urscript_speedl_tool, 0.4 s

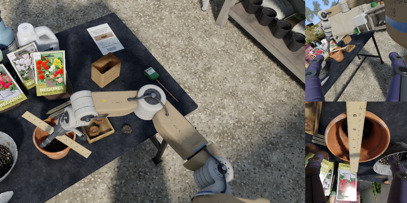R -179 1084 551, -38 90 23, -50 0 -87, 126, tips 0 -75 146, 0 74 147. L 22 953 -33, 18 14 97, 89 40 -23, 126, tips 0 75 146, 0 -74 147. Camera 1260, 14 82 55, 99 -17 0

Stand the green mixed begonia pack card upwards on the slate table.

speedl(in_tool([-0.197, 0.053, -0.066, -0.12, -0.59, -0.09]), a=5) # right
rq_move(0) # right
set_thumb([0.000, 0.000, 0.000]) # right
set_index([0.000, 0.000, 0.000]) # right
speedl(in_tool([0.000, 0.001, 0.001, 0.00, 0.00, 0.00]), a=5) # left
rq_move(0) # left
set_thumb([0.000, 0.000, 0.000]) # left
set_index([0.000, 0.000, 0.000]) # left
